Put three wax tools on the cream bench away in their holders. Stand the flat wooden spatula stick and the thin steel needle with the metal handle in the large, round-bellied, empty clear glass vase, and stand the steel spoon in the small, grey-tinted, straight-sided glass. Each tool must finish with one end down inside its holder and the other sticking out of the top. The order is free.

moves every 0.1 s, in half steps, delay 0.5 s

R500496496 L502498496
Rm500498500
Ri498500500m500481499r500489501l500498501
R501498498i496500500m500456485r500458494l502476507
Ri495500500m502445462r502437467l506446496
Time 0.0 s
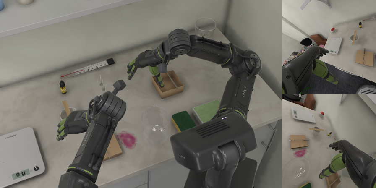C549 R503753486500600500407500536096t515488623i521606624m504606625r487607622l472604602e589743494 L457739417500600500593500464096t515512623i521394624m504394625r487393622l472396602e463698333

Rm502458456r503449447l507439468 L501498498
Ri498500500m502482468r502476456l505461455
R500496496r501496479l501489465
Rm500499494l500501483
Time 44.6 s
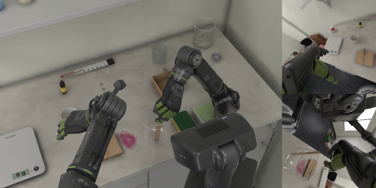C549 R512764457435575493512501401013t515528624i515566625m506544574r490541566l479539559e577787489 L457739417500600500593500464096t515512623i521394624m504394625r487393622l472396602e463698333

R454494505495522482500l501501497e505428522
R454496503495522482500i501495499m500500497r500500497l501501497e502424519
R456498504495522482500t499495501i499505501m500500502r500500502l500500502e493432515
R460496506494522484500r500500502l500500502e471468511
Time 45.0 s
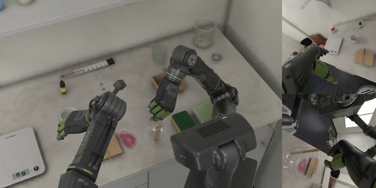C549 R508764458440580498504501400007t515531624i515563625m506543574r490540566l478539559e577781491 L457739417500600500593500464096t515512623i521394624m504394625r487393622l472396602e463698333

R457496507492522485500i499506502
R455496506491522482500t500497501m500500502r500500502l500500502
R457498507489522482500
R462498506489522482500
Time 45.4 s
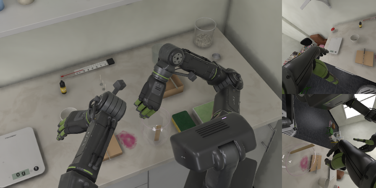C549 R497765460454589505486498401000t516536623i516557624m506543570r490540563l479540556e578762497 L457739417500600500593500464096t515512623i521394624m504394625r487393622l472396602e463698333

R464498507491522482500
R463498509488522483500
R463502509485522484500
R464504512485522484500
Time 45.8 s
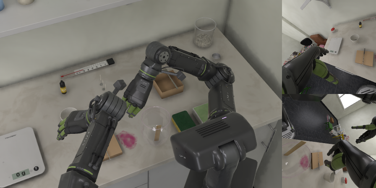C549 R490765462465594506471495404008t515530624i515564626m506543573r490540565l479540559e567763498 L457739417500600500593500464096t515512623i521394624m504394625r487393622l472396602e463698333

R465508513485522484500
R465514514483522485500
R466522515480522486500
R467528518478522485500
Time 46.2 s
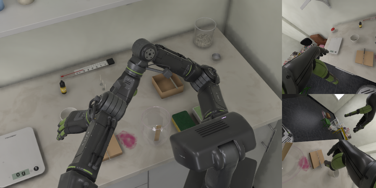C549 R482765464480598502455492411009t515529625i515564626m506543574r490540566l478539560e556766498 L457739417500600500593500464096t515512623i521394624m504394625r487393622l472396602e463698333

R467534518477522487500
R467536518477520487500
R470538517476518489500
R474540514477518492500
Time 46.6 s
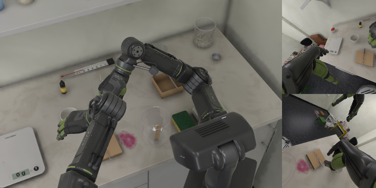C549 R473768467492599490438487422009t515529625i515564626m506543574r490540566l478539560e548768496 L457739417500600500593500464096t515512623i521394624m504394625r487393622l472396602e463698333

R477542511481518493500
R481544509480516495500
R485544504482514496500
R487544499486512498500
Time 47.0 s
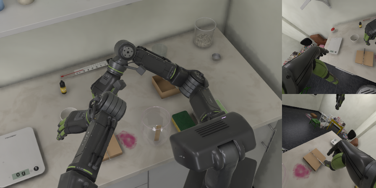C549 R466776471500596473426482436009t515529625i515564626m506543574r490540566l478539560e546772495 L457739418500600500593500464096t515512623i521394624m504394625r487393622l472396602e463698333

R491546496487510499500
R493548497487510499500e511520494
R493544497490508498500
R495540497494506499500
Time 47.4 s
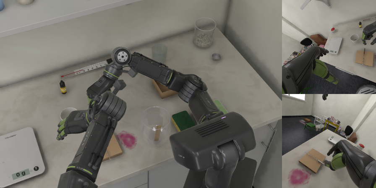C549 R461786474501591458417477449009t515529625i515564626m506543574r490540566l478539560e547777493 L457739417500600500593500464096t515512623i521394624m504394625r487393622l472396602e463698333

R497530497496504500500
R499522497
R501510498
R502502496500500500500
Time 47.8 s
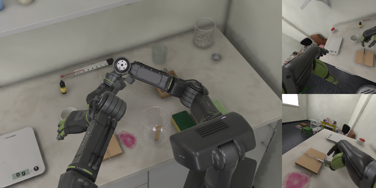C549 R459795473499586450414474457009t515529625i515564626m506543574r490540566l478539560e548781492 L457739417500600500593500464096t515512623i521394624m504394625r487393622l472396602e463698333

hold
hold
R501498498
L502494496
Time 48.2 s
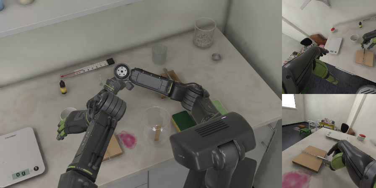C549 R458802473498584446412473461009t515529625i515564626m506543574r490540566l478539560e549784491 L457739417500600500593500464096t515512623i521394624m504394625r487393622l472396602e463698333

Re501492498 L502488496e501490503
R502498496e502486496 L502478496e501480503
Re503482495 L502472496e498474504
R501500498e501480494 L502468496e498470504
Re501478494 L501464498e501464503
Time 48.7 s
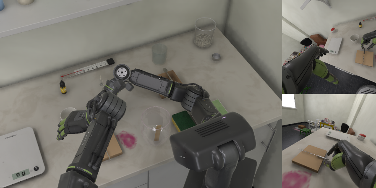C549 R458803473498584446412473461009t515529625i515564626m506543574r490540566l478539560e549785491 L457739417500600500593500464096t515512623i521394624m504394625r487393622l472396602e463698333

Re502476492 L501460498e501462503
Re500476491 L502458496e498462504
Re500474491 L502460496e498462504
Re499476493 L502464496e499464502
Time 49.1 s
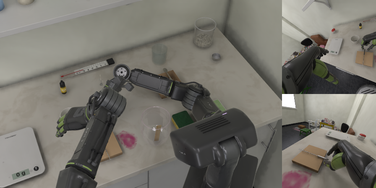C549 R458803473498584446412473461009t515529625i515564626m506543574r490540566l478539560e550781490 L457734417500600500593500464096t515512623i521394624m504394625r487393622l472396602e463692333

R502496496e499480493 L502468496e499470502
Re498486495 L502474496e499476502
Re498490495 L502480496e499484502
L502488496e501492503
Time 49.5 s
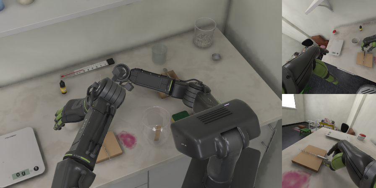C549 R458803473498584446412473461009t515529625i515564626m506543574r490540566l478539560e550777489 L457726418500600500593500464096t515512623i521394624m504394625r487393622l472396602e463686333

hold
hold
hold
R501496498
